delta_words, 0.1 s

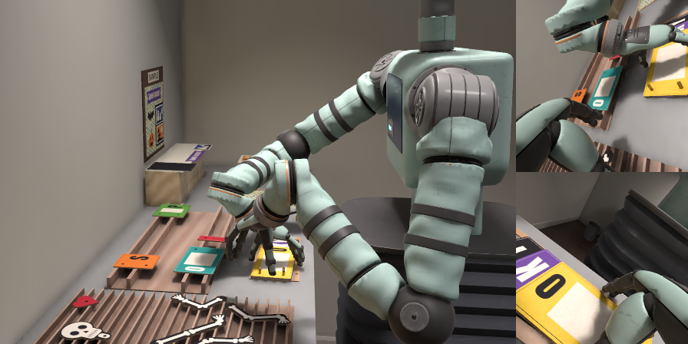R 50 493 1161, 5 98 18, 99 -3 -14, 81, tips 12 -14 101, 18 90 104, 3 94 103. L -2 419 967, -1 100 0, 73 0 -68, 81, tips 13 10 103, 20 -89 104, 6 -90 105. Base. Camera 505, 1 25 97, 100 -2 0

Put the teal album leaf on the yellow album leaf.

R up 11 tipaway 0t501496498i500508496m501504498 L right 0 tipaway 0 close 8t500492501i500511501m500509500 B500500500
